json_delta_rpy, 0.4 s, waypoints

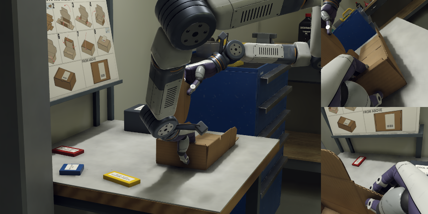R 525 -116 167, -4 75 -66, 99 10 5, 0, tips 16 39 124, 22 53 126, 4 53 125, -13 51 122, -27 49 110. L 426 129 31, 1 -34 -94, -1 94 -34, 5, tips 16 -40 121, 20 -59 124, 4 -60 123, -12 -61 121, -27 -66 109. Base. Camera -64 1410 477, 40 -89 -22, -91 -41 1

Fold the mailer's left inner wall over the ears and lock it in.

{"right": {"position": {"x": 0.3, "y": -3.0, "z": -2.0}, "rotation": {"roll": -0.2, "pitch": 0.1, "yaw": 0.0}, "thumb": {"thumb_x": -3.1, "thumb_y": 10.0, "thumb_z": -3.0}, "index": {"index_x": -1.8, "index_y": -11.2, "index_z": -4.3}, "middle": {"middle_x": 0.1, "middle_y": 0.1, "middle_z": -0.5}, "ring": {"ring_x": 0.1, "ring_y": -0.9, "ring_z": -0.4}, "little": {"little_x": -0.5, "little_y": 0.6, "little_z": -0.1}}, "left": {"position": {"x": 0.9, "y": -5.8, "z": -2.5}, "rotation": {"roll": 17.2, "pitch": 0.3, "yaw": 0.8}, "grip": 0.00, "thumb": {"thumb_x": 1.9, "thumb_y": -20.6, "thumb_z": -8.9}, "index": {"index_x": 0.1, "index_y": 11.8, "index_z": -3.8}, "middle": {"middle_x": 0.0, "middle_y": 6.0, "middle_z": -1.3}, "ring": {"ring_x": 0.0, "ring_y": 2.5, "ring_z": -0.5}, "little": {"little_x": -0.1, "little_y": 4.9, "little_z": -0.5}}, "base": {"forward": 0.0, "left": 0.1, "turn_left": 0.0}}
